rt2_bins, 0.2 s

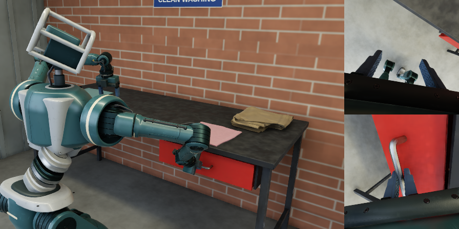R 575 -315 694, 84 1 -54, 54 0 84, 12. L 457 170 992, 17 4 -98, 26 -97 0, 81. Base. Camera -672 -945 1377, 81 52 -29, 55 -84 3

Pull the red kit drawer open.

0 126 128 128 128 128 127 237 128 128 128 128 128 128 67 128 128 128
